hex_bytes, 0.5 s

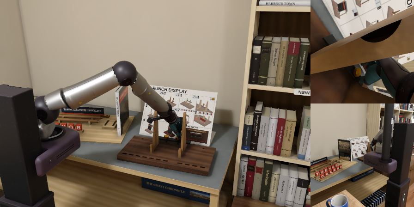R 126 731 1429, 40 91 -7, 16 0 99, 23, tips 9 19 125, 15 69 125, 6 44 74, -10 40 67, -21 39 60. Base. Camera 802, 0 36 93, 100 1 0

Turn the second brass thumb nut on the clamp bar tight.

81761B7E9800800800DA58118147F9800800800800800800800800800800800800800804807
